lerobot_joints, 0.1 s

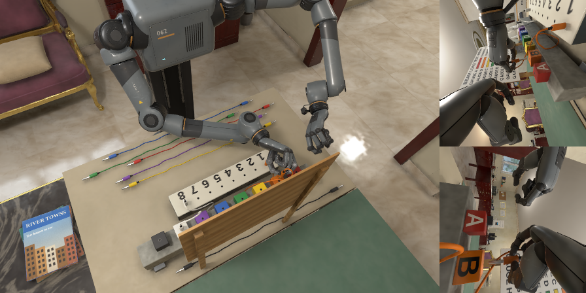R joints 40 3 -57 67 -58 -51 43, 676 111 1025, 86 -36 -37, 51 72 48, 0, tips 13 34 107, 25 55 109, 6 46 63, -14 43 55. L joints 72 85 -99 91 -109 -24 144, 668 291 1042, 90 11 -43, -24 93 -27, 13, tips 17 -26 108, 26 -67 109, 6 -44 75, -13 -41 67. Torso joints 722. Base. Camera 931 -297 1896, -44 26 -86, 47 88 3
{"right_j1.pos": 40.0, "right_j2.pos": 3.3, "right_j3.pos": -56.8, "right_j4.pos": 67.1, "right_j5.pos": -58.2, "right_j6.pos": -51.2, "right_j7.pos": 42.6, "right_grip.pos": 0, "right_thumb_x.pos": 13.2, "right_thumb_y.pos": 34.1, "right_thumb_z.pos": 107.3, "right_index_x.pos": 24.6, "right_index_y.pos": 54.7, "right_index_z.pos": 109.1, "right_middle_x.pos": 5.6, "right_middle_y.pos": 45.6, "right_middle_z.pos": 62.5, "right_ring_x.pos": -13.6, "right_ring_y.pos": 43.2, "right_ring_z.pos": 55.4, "left_j1.pos": 72.1, "left_j2.pos": 85.1, "left_j3.pos": -98.9, "left_j4.pos": 91.5, "left_j5.pos": -109.0, "left_j6.pos": -23.9, "left_j7.pos": 143.6, "left_grip.pos": 13, "left_thumb_x.pos": 17.2, "left_thumb_y.pos": -26.0, "left_thumb_z.pos": 107.7, "left_index_x.pos": 25.8, "left_index_y.pos": -66.9, "left_index_z.pos": 108.8, "left_middle_x.pos": 5.6, "left_middle_y.pos": -43.6, "left_middle_z.pos": 74.8, "left_ring_x.pos": -13.1, "left_ring_y.pos": -40.6, "left_ring_z.pos": 66.9, "t1.pos": 722.2, "forward.pos": 0.0, "left.pos": 0.0, "turn_left.pos": 0.0}

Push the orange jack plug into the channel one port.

{"right_j1.pos": 39.8, "right_j2.pos": 3.5, "right_j3.pos": -56.9, "right_j4.pos": 67.0, "right_j5.pos": -59.3, "right_j6.pos": -51.1, "right_j7.pos": 44.4, "right_grip.pos": 0, "right_thumb_x.pos": 19.1, "right_thumb_y.pos": 46.6, "right_thumb_z.pos": 101.3, "right_index_x.pos": 23.6, "right_index_y.pos": 43.0, "right_index_z.pos": 101.4, "right_middle_x.pos": 5.6, "right_middle_y.pos": 45.6, "right_middle_z.pos": 63.1, "right_ring_x.pos": -13.6, "right_ring_y.pos": 43.2, "right_ring_z.pos": 56.2, "left_j1.pos": 72.1, "left_j2.pos": 85.1, "left_j3.pos": -98.9, "left_j4.pos": 91.5, "left_j5.pos": -108.9, "left_j6.pos": -23.9, "left_j7.pos": 143.6, "left_grip.pos": 13, "left_thumb_x.pos": 17.2, "left_thumb_y.pos": -25.4, "left_thumb_z.pos": 107.2, "left_index_x.pos": 25.6, "left_index_y.pos": -67.2, "left_index_z.pos": 108.6, "left_middle_x.pos": 5.6, "left_middle_y.pos": -43.8, "left_middle_z.pos": 74.1, "left_ring_x.pos": -13.4, "left_ring_y.pos": -40.7, "left_ring_z.pos": 66.2, "t1.pos": 722.2, "forward.pos": 0.0, "left.pos": 0.0, "turn_left.pos": 0.0}
